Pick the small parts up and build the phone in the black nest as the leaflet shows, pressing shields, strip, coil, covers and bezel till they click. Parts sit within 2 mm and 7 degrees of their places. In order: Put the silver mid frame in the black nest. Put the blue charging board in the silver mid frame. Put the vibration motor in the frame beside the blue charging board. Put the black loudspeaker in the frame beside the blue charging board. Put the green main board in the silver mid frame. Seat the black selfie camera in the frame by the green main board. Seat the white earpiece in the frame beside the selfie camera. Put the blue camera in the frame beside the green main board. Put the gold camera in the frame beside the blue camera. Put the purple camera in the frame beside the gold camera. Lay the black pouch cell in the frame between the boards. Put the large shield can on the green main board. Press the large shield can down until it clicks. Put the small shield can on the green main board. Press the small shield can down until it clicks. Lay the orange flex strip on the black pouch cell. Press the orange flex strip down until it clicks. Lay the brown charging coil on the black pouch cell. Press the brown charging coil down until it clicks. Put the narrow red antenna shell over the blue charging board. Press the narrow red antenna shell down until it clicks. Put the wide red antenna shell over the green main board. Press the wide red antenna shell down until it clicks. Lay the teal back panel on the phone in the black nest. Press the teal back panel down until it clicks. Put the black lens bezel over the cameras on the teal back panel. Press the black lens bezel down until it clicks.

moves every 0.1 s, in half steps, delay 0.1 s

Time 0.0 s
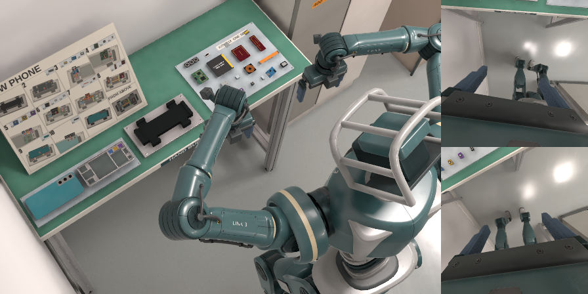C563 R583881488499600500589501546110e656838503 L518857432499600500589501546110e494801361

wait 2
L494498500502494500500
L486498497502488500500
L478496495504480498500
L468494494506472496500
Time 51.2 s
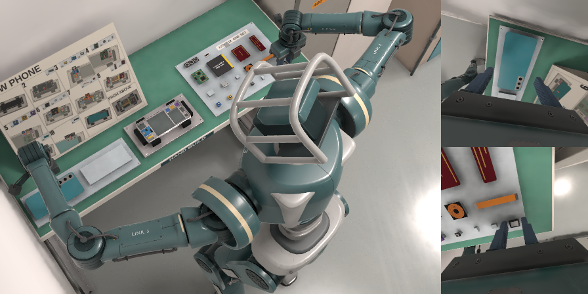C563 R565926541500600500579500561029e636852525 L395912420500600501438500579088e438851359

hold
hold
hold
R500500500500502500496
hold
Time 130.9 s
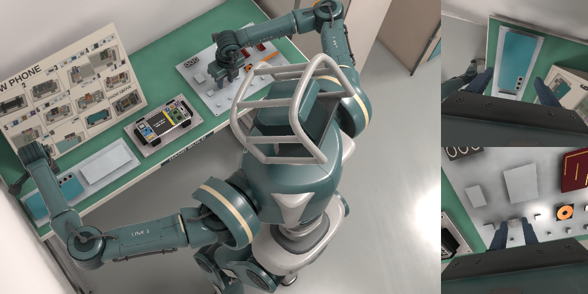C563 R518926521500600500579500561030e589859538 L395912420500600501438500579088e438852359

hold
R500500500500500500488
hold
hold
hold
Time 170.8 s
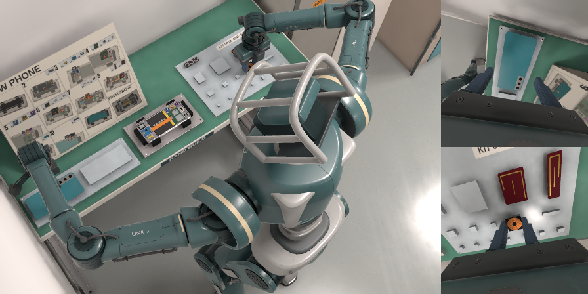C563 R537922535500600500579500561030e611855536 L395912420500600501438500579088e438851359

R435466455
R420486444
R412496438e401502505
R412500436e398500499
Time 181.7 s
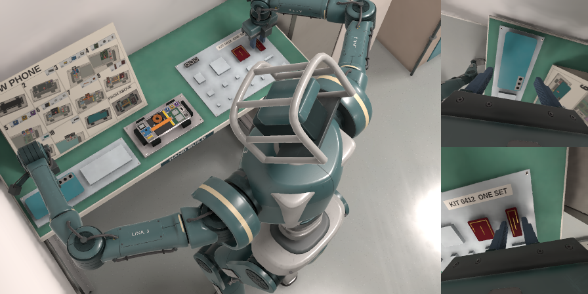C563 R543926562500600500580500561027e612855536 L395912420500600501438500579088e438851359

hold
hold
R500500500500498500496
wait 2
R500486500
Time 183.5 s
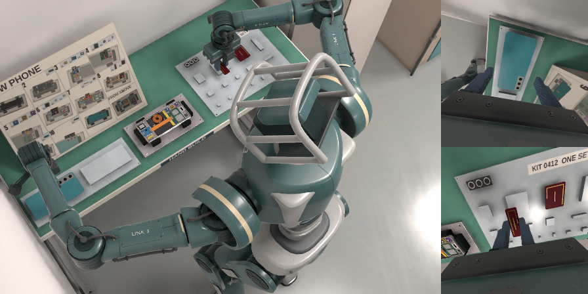C563 R512916529500600500579500561021e585854538 L395912420500600500438500579088e438851359

R425500425
R427500425
R425500423
R425500423
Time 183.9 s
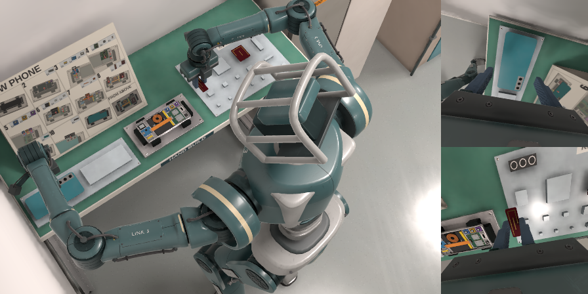C563 R495916512501600500579500561021e566856534 L395912420500600500438500579088e438851359

R427500425
R425500423
R425500425
R425500423502500502500
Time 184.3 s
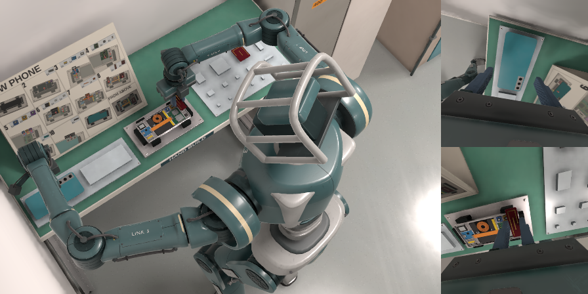C563 R479916495501600500579499561021e547857524 L395912420500600500438500579088e438851359

R427500425
R434502433
R446508444
R465516462
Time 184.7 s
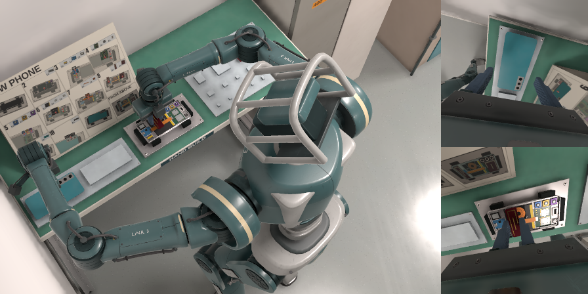C563 R463916479501600500579499561021e531857509 L395912420500600500438500579088e438851359

R479522479
R490516493
R496508500
hold
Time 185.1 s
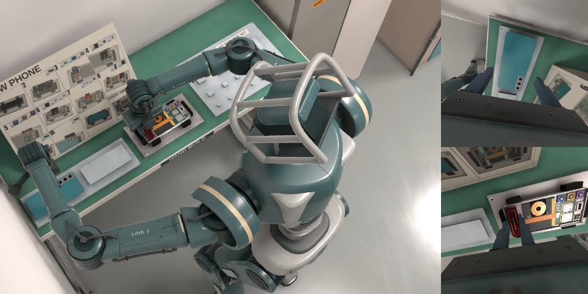C563 R458920473500600500579500561021e526859501 L395912420500600501438500579088e438851359

hold
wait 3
R500502500
hold
R502504498
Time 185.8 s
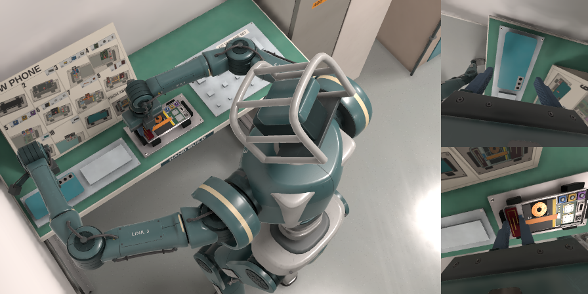C563 R458920473500600500579500561021e526859501 L395912420501600501438500579088e438851359

hold
R500502500
R500500500500500500510
R500500500500500500505
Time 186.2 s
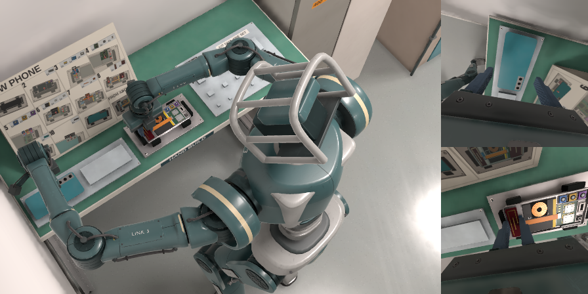C563 R458921473500600500579500561021e527860501 L395912420500600501438500579088e438851359

hold
hold
hold
R500496500
R500494500
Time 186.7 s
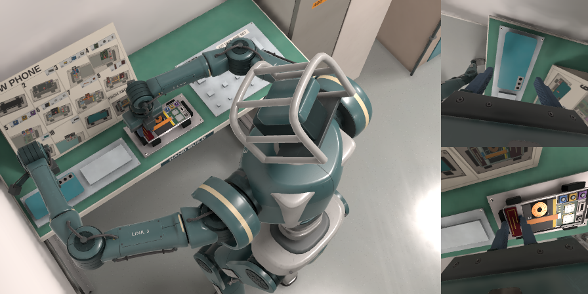C563 R458921473500600500579500561026e527860501 L395912420501600501438500579088e438851359

R500492500
R500490500
hold
hold
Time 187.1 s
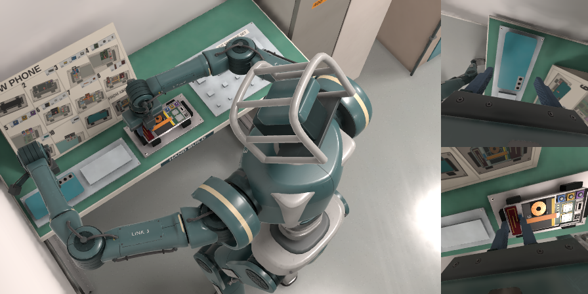C563 R458919473500600500579500561026e527859502 L395912420501600501438500579088e438851359

R500500500
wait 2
R500502500500500500474
R500506500
R500506500
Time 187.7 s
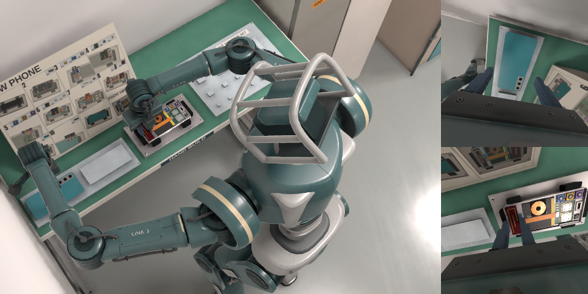C563 R458919473500600500579500561018e526859502 L395912420500600501438500579088e438851359

R500506500
R500506500
R500506500
R500504500
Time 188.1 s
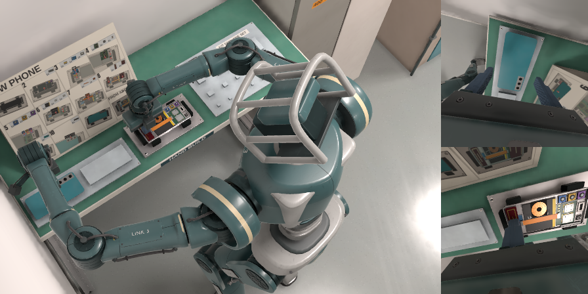C563 R458921473500600500579500561000e527859501 L395912420500600501438500579088e438851359

R500504498
hold
hold
R500502500
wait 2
R500506500
R500510500
R500514500
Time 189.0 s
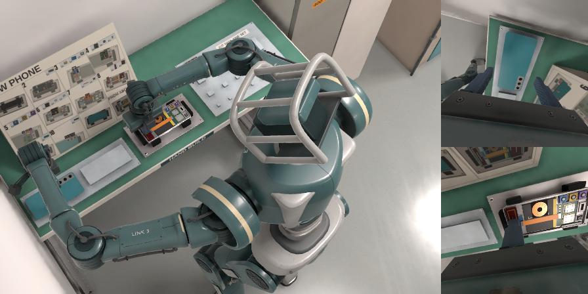C563 R458921473500600500579500561000e526860501 L395912420500600501438500579088e438851359

R500518500
R500522500
R500524500
hold
R500522500
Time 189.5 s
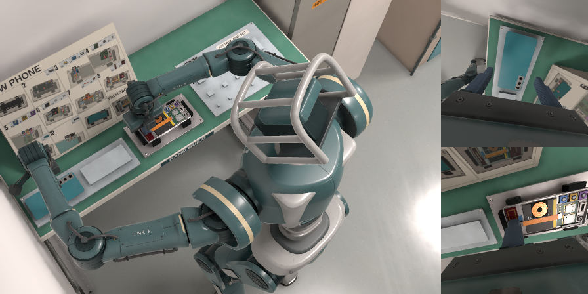C563 R458921473500600500579500561000e526860501 L395912420500600501438500579088e438851359

R500516500
R500512500
R500506500
R500504500
R500502500
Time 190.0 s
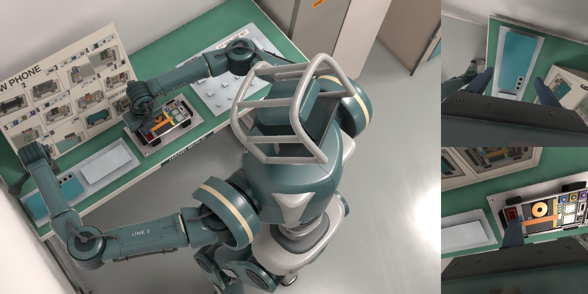C563 R458921473500600500579500561000e526860501 L395912420500600501438500579088e438851359

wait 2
R502490502
R509476509500498500540
R528472532500498500540
R550480558500500500540
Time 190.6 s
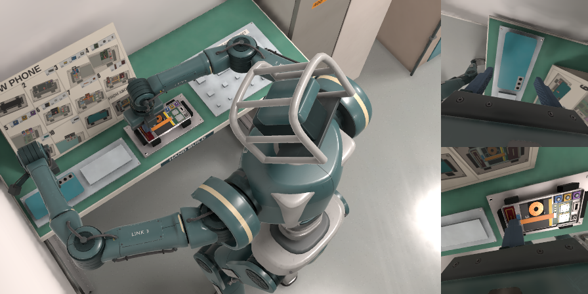C563 R459918474500600500579500562002e527858503 L395912420501600501438500579088e438851359

R567490573498502500540
R573496579498500500539
R575500581
R577500581
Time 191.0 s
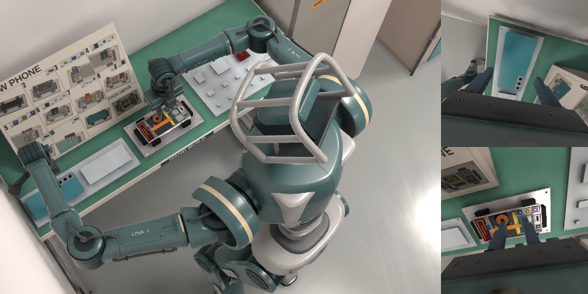C563 R474916490499600500579501561038e540857519 L395912420501600501438500579088e438851359

R577500581
R575500581
R575500581
R575500581
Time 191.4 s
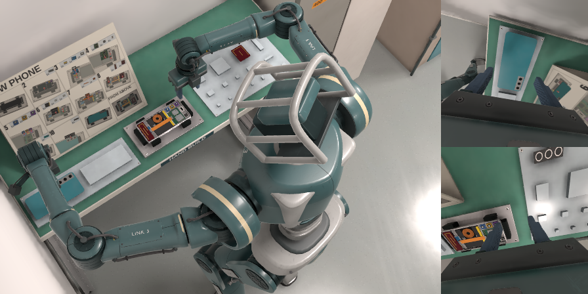C563 R491916509499600500579501562054e559856531 L395912420501600501438500579088e438851359

R577502581
R577502581500502498500
R575500581
R575500581
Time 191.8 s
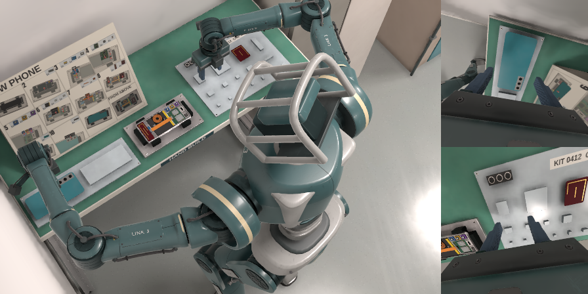C563 R507916527500600500579500561054e579855537 L395912420501600501438500579088e438851359

R577502581
R575504579e568486501
R565512571500500498500e554492498
R554520560
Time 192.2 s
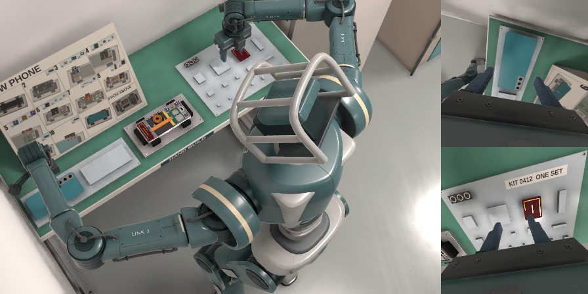C563 R524916544500600500579500561054e596853538 L395912420501600501438500579088e438851359

R534532536
R515534515
R504524504
R500508500
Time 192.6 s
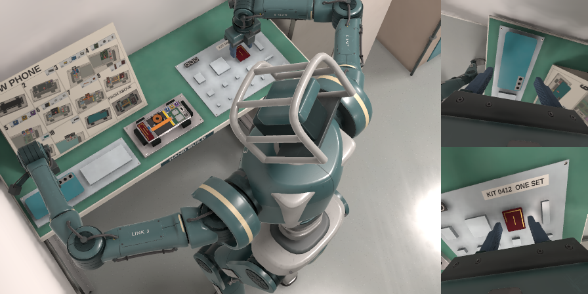C563 R530923551500600500579500561054e602855538 L395912420501600501438500579088e438851359

hold
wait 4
R500506500500500500496
R500510500
R500512500
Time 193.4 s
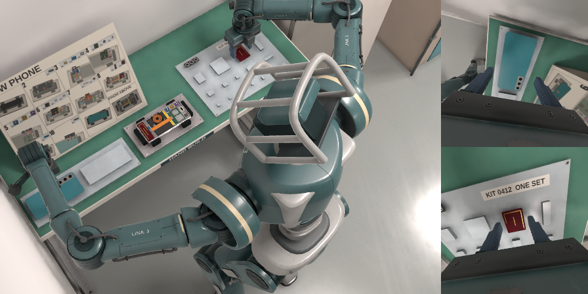C563 R530924551500600500579500561054e602855538 L395912420500600501438500579088e438851359

R500510500
R500508500
hold
hold
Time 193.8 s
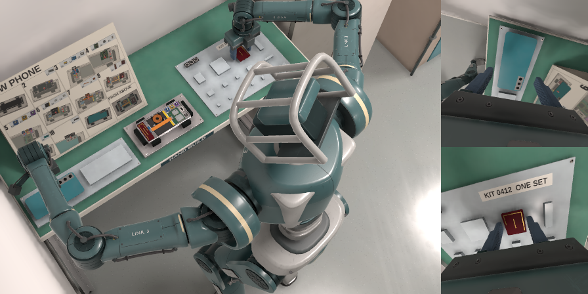C563 R530926551500600500579500561050e602856538 L395912420500600501438500579088e438851359

R500500500500500500488
hold
hold
hold
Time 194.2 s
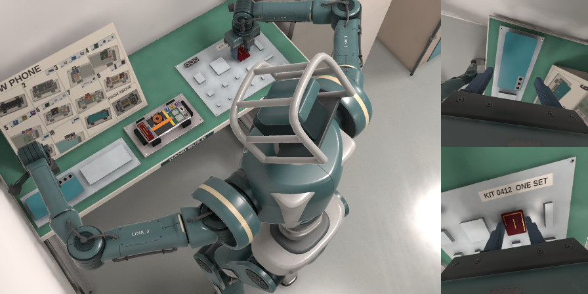C563 R530926551500600500579500561042e602856538 L395912420500600501438500579088e438851359

hold
R500500500500500500496
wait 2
R500486500
R498470498
R483456481
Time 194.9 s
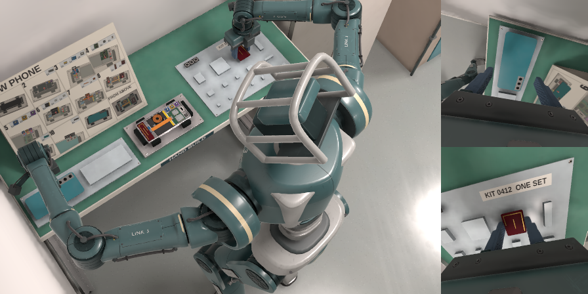C563 R530924551500600500579500561042e602856538 L395912420501600501438500579088e438851359

R467454458
R448466434
R439486420
R435496417
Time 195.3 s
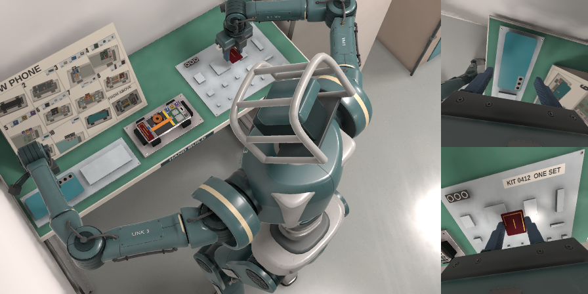C563 R521916540500600500579500561042e597854538 L395912420500600501438500579088e438851359

R432500415e426502497
R434500415e424500493
R434500413e421502489
R434502413500500502500e421502485
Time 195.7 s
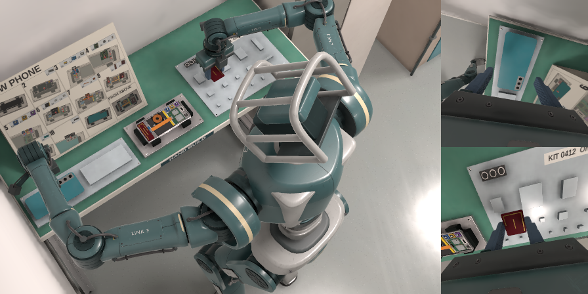C563 R507916521501600500579499561042e581854538 L395912420500600501438500579088e438851359

R436500415e421506479
R436498415e420506472
R437502418
R441504424
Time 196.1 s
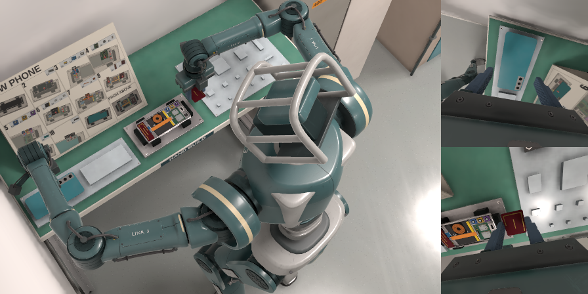C563 R493916502500600500579500561042e563855533 L395912420500600500438500579088e438851359

R450508436
R465516456
R482520477
R493516491
